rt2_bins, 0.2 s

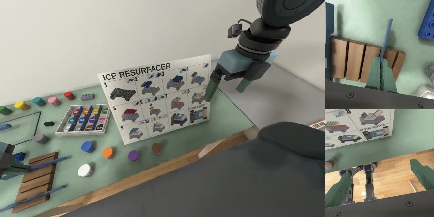R 366 -279 244, 0 0 -100, 0 -100 0, 110. L 416 417 45, 0 0 -100, 100 2 0, 2. Base. Camera 205 -24 477, 57 -20 -80, -33 -95 0

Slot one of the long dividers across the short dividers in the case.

0 128 128 128 128 128 128 0 134 123 151 128 128 126 255 128 128 128
